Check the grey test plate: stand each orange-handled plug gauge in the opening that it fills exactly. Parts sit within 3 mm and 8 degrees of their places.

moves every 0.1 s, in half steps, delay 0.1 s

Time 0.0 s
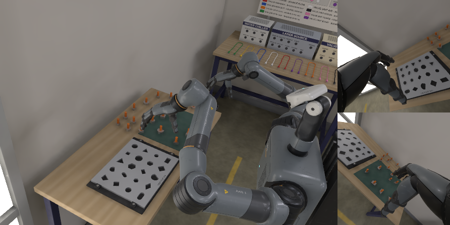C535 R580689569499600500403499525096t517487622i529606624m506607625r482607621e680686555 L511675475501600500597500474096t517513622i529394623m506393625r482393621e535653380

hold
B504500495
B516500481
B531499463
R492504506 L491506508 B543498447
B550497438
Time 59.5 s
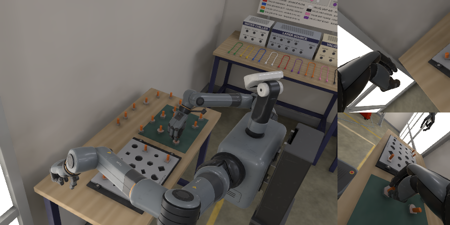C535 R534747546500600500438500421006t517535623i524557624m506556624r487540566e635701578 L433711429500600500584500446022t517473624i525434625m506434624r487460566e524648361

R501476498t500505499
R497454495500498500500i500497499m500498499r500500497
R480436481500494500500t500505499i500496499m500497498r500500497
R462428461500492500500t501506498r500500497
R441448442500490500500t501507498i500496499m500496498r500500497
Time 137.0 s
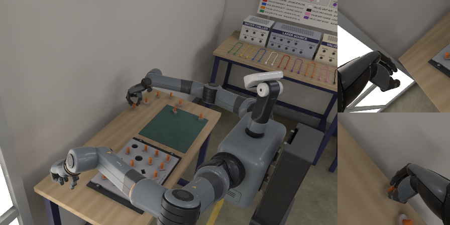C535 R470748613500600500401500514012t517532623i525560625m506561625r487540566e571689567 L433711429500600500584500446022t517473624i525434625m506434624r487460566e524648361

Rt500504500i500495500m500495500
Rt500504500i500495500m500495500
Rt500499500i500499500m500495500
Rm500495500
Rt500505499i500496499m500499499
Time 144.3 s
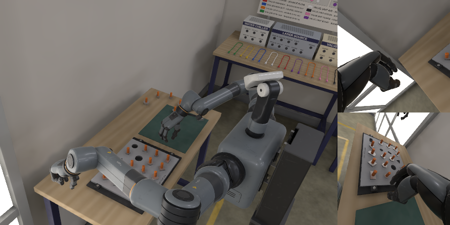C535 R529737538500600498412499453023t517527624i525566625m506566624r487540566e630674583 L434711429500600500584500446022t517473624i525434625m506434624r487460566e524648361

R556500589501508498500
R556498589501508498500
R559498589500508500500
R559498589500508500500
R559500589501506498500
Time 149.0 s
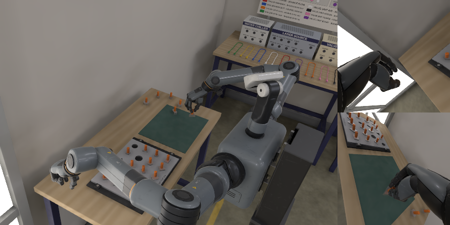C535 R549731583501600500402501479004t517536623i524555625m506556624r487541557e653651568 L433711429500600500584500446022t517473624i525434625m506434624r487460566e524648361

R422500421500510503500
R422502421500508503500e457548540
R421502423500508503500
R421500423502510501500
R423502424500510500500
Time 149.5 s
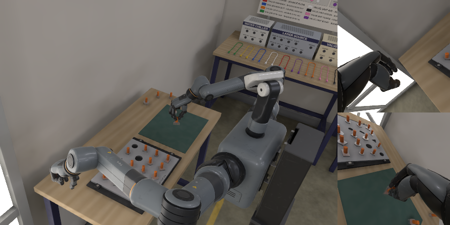C535 R528731561500600501401500487004t516536623i524555625m506557625r487542557e640666579 L433711429500600500584500446022t517473624i525434625m506434624r487460566e524648361

R421500423499508502500
R422500421499508502500
R422500421500510503500e394558509
R422500421502510501500
R424500423502508501500
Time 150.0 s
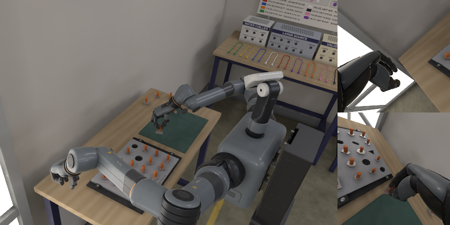C535 R507731540500600500400500495004t516536623i524555625m506557625r487542557e612684584 L434711429500600500584500446022t517473624i525434625m506434624r487460566e524649361

R424500423500508503500
R424500423499508502500
R424500423500508500500e393518460
R424498423502508501500e397508452
R424500423500508503500e405508446
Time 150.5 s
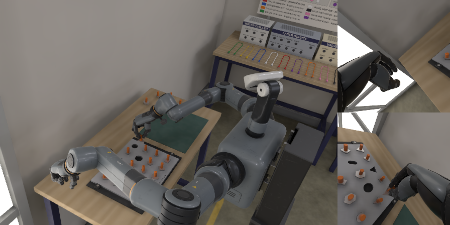C535 R486731518500600500400500503004t516536623i524555625m506557625r487542557e582690574 L433711429500600500584500446022t517473624i525434625m506434624r487460566e524648361

R424508423499508502500e411512438
R427516428499508502500e421508436
R448532447500506503500
R470544470500504503500
R488538490t502510497m500495497r500501500
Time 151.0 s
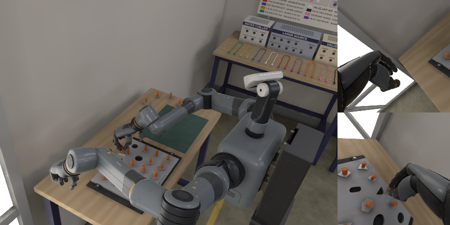C535 R469739501500600500400500510004t516536623i524555625m506557625r487542557e564694560 L433711429500600500584500446022t517473624i525434625m506434624r487460566e524648361

R499526502
R500514503
R502508501
hold
hold
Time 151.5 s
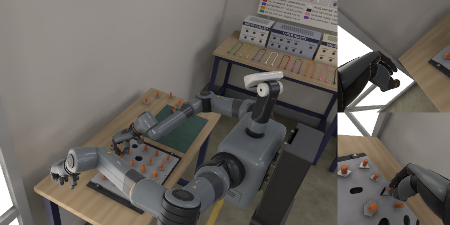C535 R469741502499600500400499510003t517536623i524555625m506556624r486543557e564696559 L433711429500600500584500446022t517473624i525434625m506434624r487460566e524648361

hold
R500500500
R501504498499494502500
R502506494499486502500
R503508493499484504500
R503508497500490503500
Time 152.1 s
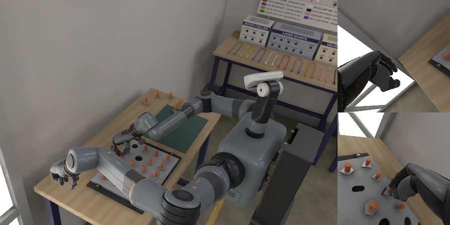C535 R469743501497600499400497502003t517536623i524555625m506556624r486543557e566697560 L433711429500600500584500446022t517473624i525434625m506434624r487460566e524648361

R500510500
R500510500
R501512498
R501510498
hold
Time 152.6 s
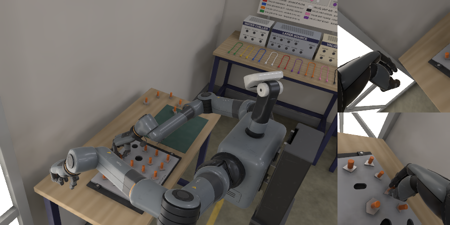C535 R469745500497600499400497500003t517536623i524555625m506556624r486543557e566698560 L433711429500600500584500446022t517473624i525434625m506434624r487460566e524648361

R502502501
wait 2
R500500500t500507498i500496499m500497499
Rt500502500i500499500m500499500
R500498500t500499500i500501500m500501500
Rt500499500i500501500m500501500
R500498500t500498500i500502500m500502500
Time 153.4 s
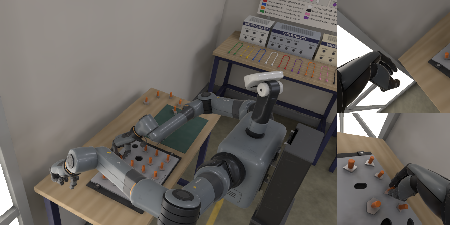C535 R469745500497600499400497500007t517534624i524557625m506558625r486543557e566698560 L433711429500600500584500446022t517473624i525434625m506434624r487460566e524648361

R500492500t500498500i500502500m500502500
R500476500t500494499i501508499m500506499r500499502
R501462508t500494500i501509500m500507500r500498506
R506464541500502500500t500496500i501507500r500497507e515474525
R511476576500504500500r500499506
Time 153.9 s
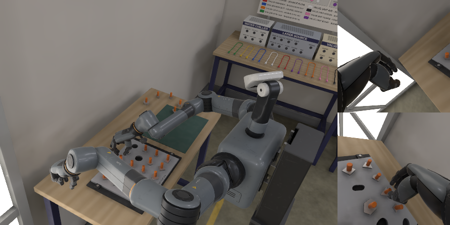C535 R470738506497600500400497501022t517528623i525566625m506565625r487540563e567695562 L433711429500600500584500446022t517473624i525434625m506434624r487460566e524648361

R513488598498504499500r500500504
R516496604498504499500r500500503
R515498605500506500500
R515500602501506498500
R515500602501504498500e546484529
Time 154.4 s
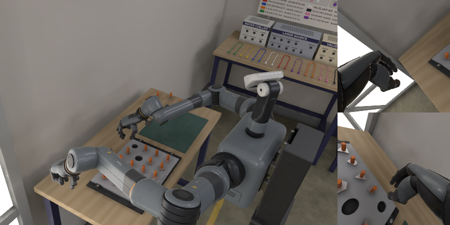C535 R474737534498600500400498506022t517528624i525566625m506566625r487540567e581692573 L433711429500600500584500446022t517473624i525434625m506434624r487460566e524648361

R515500602500504500500e543480527
R514498604500506500500
R514500604501506498500
R515500602500506497500
R515500602
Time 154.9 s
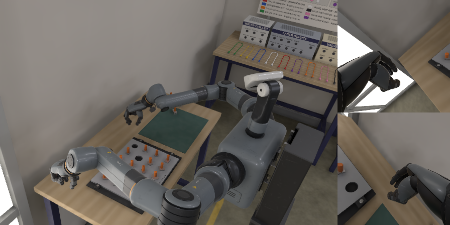C535 R477738563499600499401499511022t517528624i525566625m506566625r487540567e591688579 L433711429500600500584500446022t517473624i525434625m506434624r487460566e524648361

R516498604500504500500
R516498604500506500500
R515500602501506498500e513484506
R513500601501506498500
R513498601500506500500
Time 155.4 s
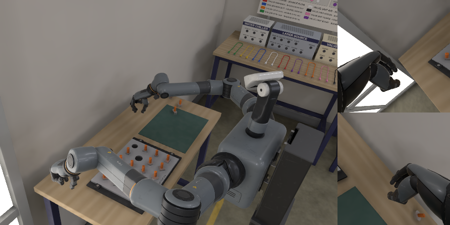C535 R481738591499600499401500516022t517528624i525566625m506566625r487540567e596685581 L433711429500600500584500446022t517473624i525434625m506434624r487460566e524648361

R515498602500506500500
R516500604
R515500602500504500500
R515500599500506500500
R514502597503506500500
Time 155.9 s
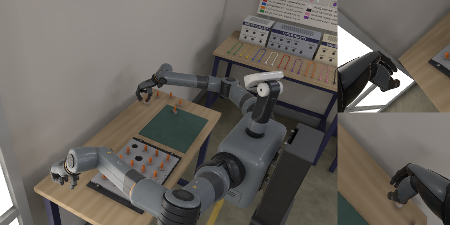C535 R485738617499600499402500520022t517528624i525566625m506566625r487540567e592685579 L434711429500600500584500446022t517473624i525434625m506434624r487460566e524648361

R512506584503504500500
R509512564501504498500
R505512535
R503510513
hold
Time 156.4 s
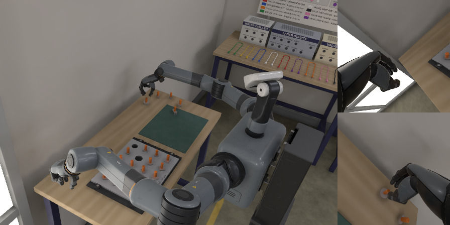C535 R486740631500600500403500522022t517528624i525566625m506566625r487540567e582686575 L433711429500600500584500446022t517473624i525434625m506434624r487460566e524648361

R502502501
hold
hold
hold
hold
R498512499
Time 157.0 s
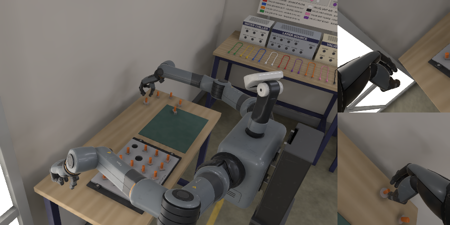C535 R486741632500600500403500523022t517528624i525566625m506566625r487540567e582686575 L433711429500600500584500446022t517473624i525434625m506434624r487460566e524648361

R497526497t500502500i500498500m500498500
R497532497t501504499i500497499m500498499
R498528499t500502500i500497500m500498500
R502518501t500504500i500495500m500495500
R501510498
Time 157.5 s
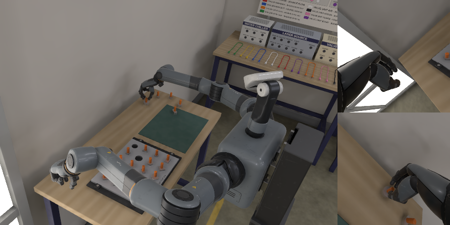C535 R486747631500600500403500523016t517531623i525563625m506563625r487540567e580689574 L433711429500600500584500446022t517473624i525434625m506434624r487460566e524648361

Rt500504500i499494500m500495500
Rt500504500i499494500m500495500
Rt500504500i499494500m500495500
Rt500499500i500499500m500495500
Rt500502499i500497499m500499499
